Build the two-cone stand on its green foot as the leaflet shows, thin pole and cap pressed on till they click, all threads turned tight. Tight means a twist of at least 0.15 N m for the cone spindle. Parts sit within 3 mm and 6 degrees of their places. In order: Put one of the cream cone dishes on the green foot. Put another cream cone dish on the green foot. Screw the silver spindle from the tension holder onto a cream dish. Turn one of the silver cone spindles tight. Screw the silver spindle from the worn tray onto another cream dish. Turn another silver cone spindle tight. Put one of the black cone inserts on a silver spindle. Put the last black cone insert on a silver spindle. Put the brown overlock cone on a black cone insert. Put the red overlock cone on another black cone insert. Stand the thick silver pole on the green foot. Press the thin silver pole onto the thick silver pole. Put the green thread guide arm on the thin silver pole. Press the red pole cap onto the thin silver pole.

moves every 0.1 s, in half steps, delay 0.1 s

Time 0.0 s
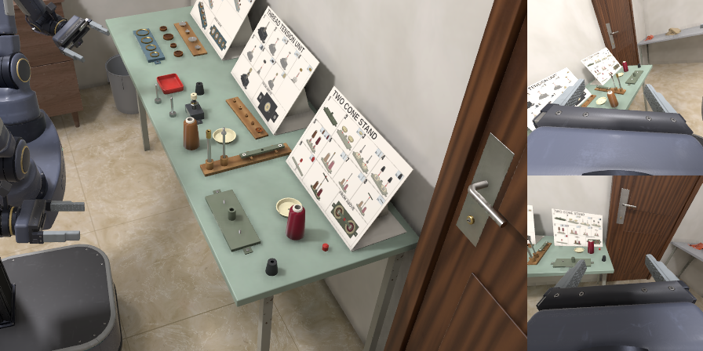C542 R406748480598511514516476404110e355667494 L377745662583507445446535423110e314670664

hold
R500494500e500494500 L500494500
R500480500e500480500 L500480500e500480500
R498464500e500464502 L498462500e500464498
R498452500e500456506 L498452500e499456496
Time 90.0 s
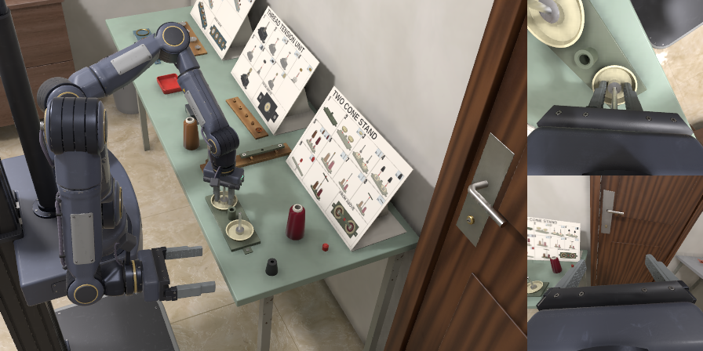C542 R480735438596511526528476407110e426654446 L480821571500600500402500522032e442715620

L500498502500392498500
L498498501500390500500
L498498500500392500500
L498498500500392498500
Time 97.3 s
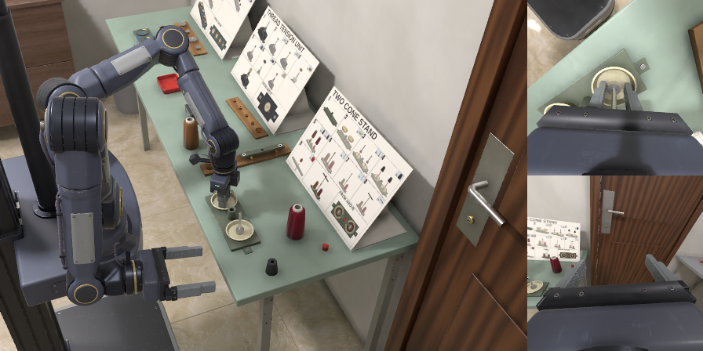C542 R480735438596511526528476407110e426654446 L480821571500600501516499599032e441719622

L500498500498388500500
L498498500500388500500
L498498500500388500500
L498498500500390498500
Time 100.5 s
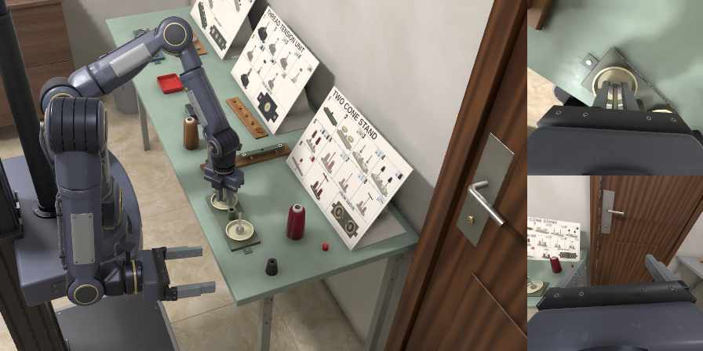C542 R480735438596511526528476407110e426654446 L481821570500600501584500446023e446703607

L495500503500606500500
L495498503500606500500
L495498503500604500500
L495498503500604500500
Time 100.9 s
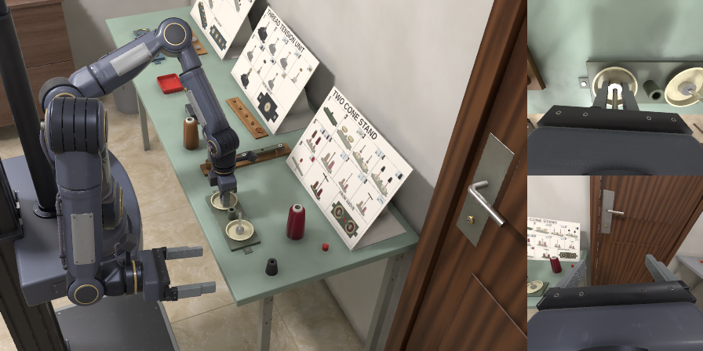C542 R480735438596511526528476407110e426654446 L481821570500600500522500402023e445706612

L495498503500604500500
L495498503500606500500
L495498503501606502500
L495498503502606500500
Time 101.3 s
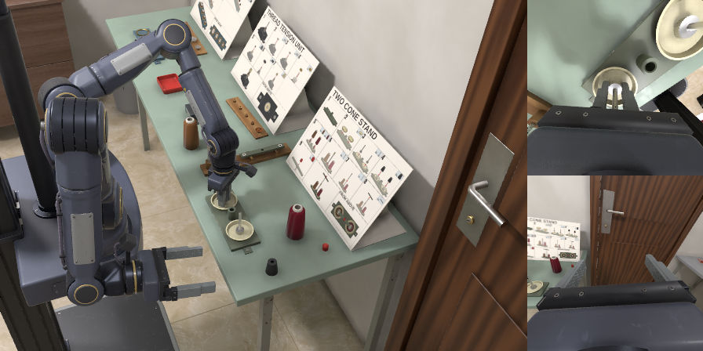C542 R480735438596511526528476407110e426654446 L481821570501600500447500415023e444710615

L497498505500604500500
L497498505500606500500
L498498501502608500500
L498498500502584500500e498516510
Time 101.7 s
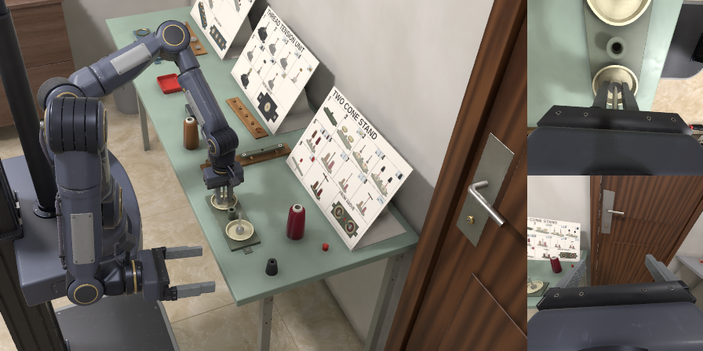C542 R480735438596511526528476407110e426654446 L480821571500600500403500476023e443713618

L498498500500544500500
hold
hold
hold
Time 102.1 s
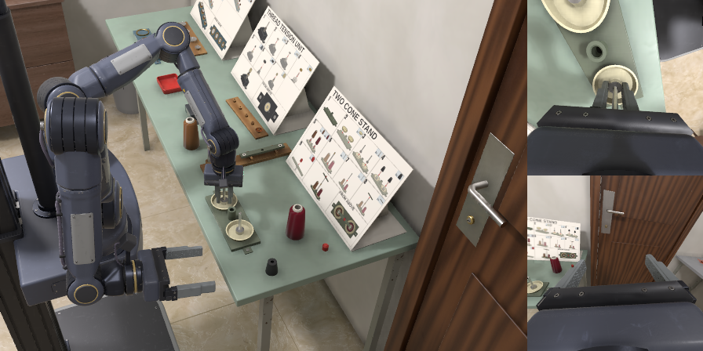C542 R480735438596511526528476407110e426654446 L480821571500600501400500504023e442715620

L496500499500500500511
hold
hold
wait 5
L500484500
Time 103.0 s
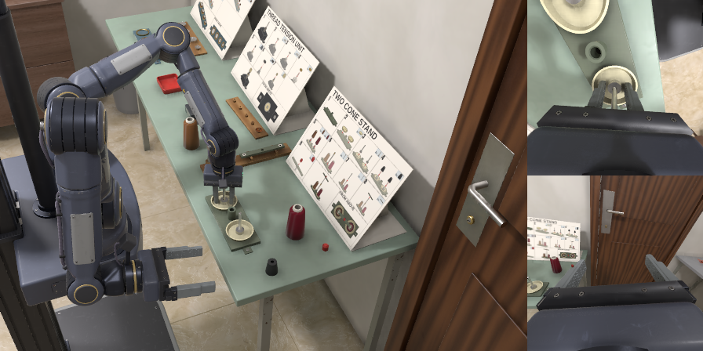C542 R480735438596511526528476407110e426654446 L480821571500600501400500505034e442715620

L498468500
L498446501500498500500
L500426502499494498522
L500412502497484495500
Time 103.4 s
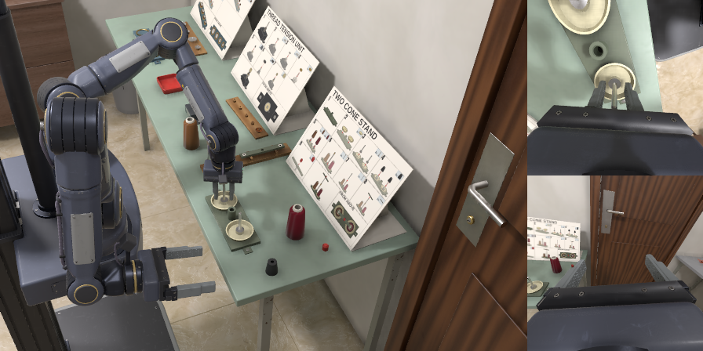C542 R480735438596511526528476407110e426654446 L480815571500600501400500504034e441711620

L497408505498474493500
L493414511498468491500
L491418518496464491500
L487432528496464491500
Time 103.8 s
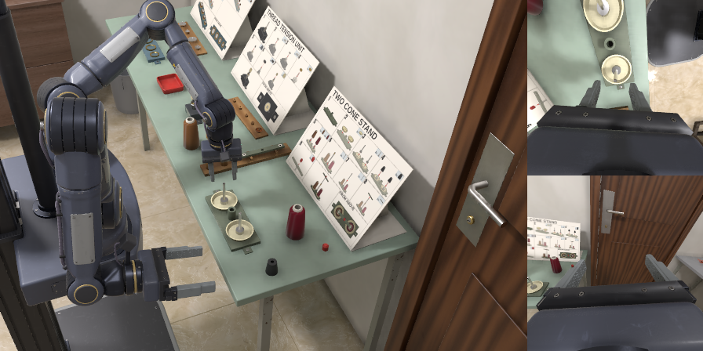C542 R480735438596511526528476407110e426654446 L480796572506600499401506487056e432697622

L482442539496464491500
L475454549496464491500
L471466559497464489500
L464478569497464489500
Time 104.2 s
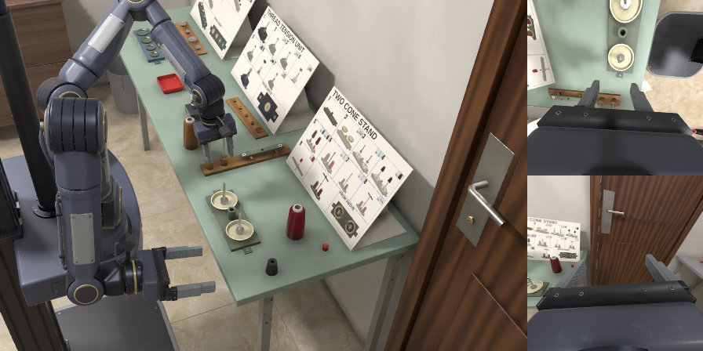C542 R480735438596511526528476407110e426654446 L477784580513599499409511461056e419685626

L460486577496464491500
L458492584496464491500
L455496588497464489500
L453500589497464489500
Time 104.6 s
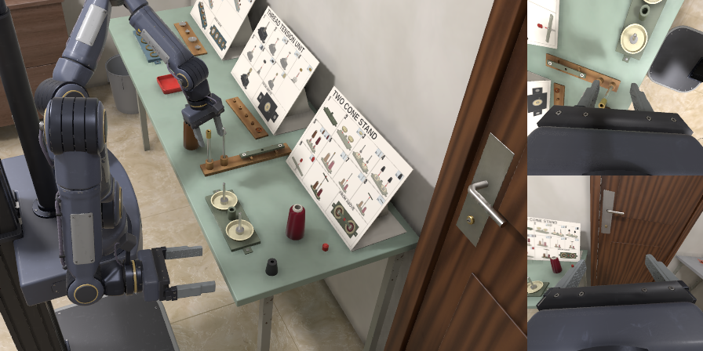C542 R480735438596511526528476407110e426654446 L469780596521598501424517437056e403677629

L455500588496464491500
L459500589496464491500e436486500
L461500589497464489500e443490498
L464504594497464489500e451492498
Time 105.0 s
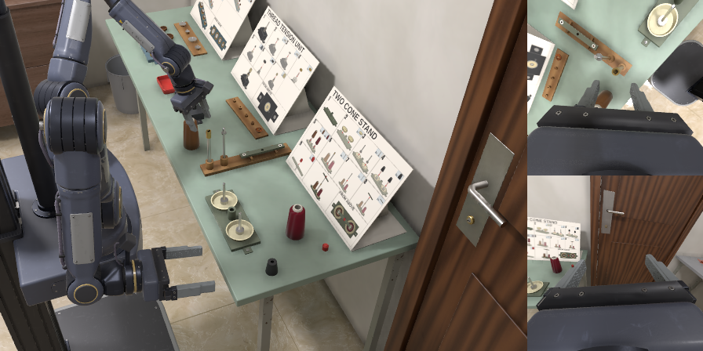C542 R480735438596511526528476407110e426654446 L460780616528596504445519419056e387673630

L468506593499464489500e463498501
L477508593498464491500e472504505
L480510594496464491500
L486514597497464489500
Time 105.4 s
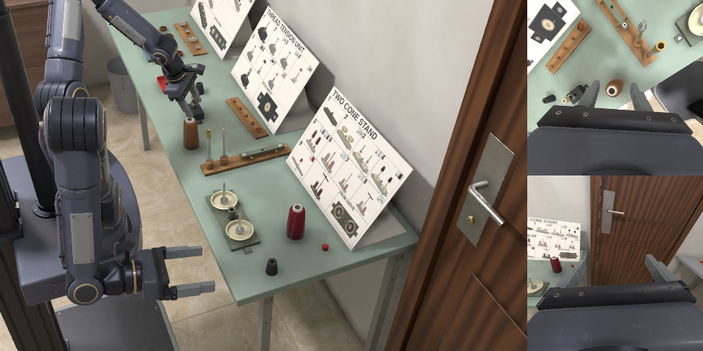C542 R479735438596511526528476407110e426654446 L454782636533594510471520406056e378672631

L488516598499464489500
L494516599499462489500
L496518598497462489500
L497518600497464489500
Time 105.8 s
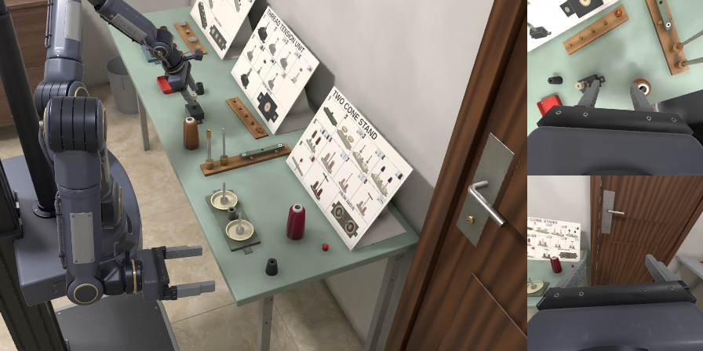C542 R479735438596511526528476407110e426654446 L452785657536592517499519402056e376677635

L496518598498464491500
L498518598499464489500
L498518597499464489500
L496518598497464489500
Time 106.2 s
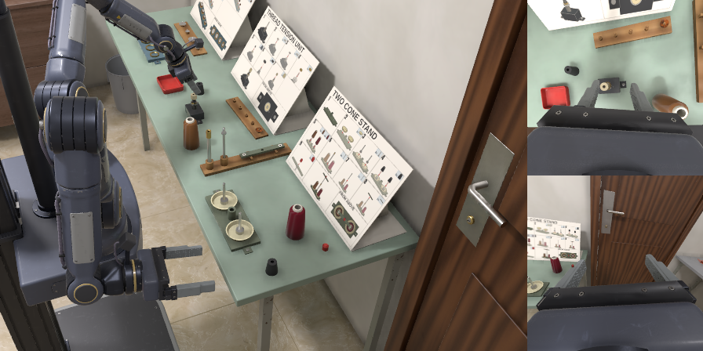C542 R480735438596511526528476407110e426654446 L452790679538589525527515405056e377685641

L496518598497464489500
L496520596499464489500
L497522594499464489500
L498526588497462489500
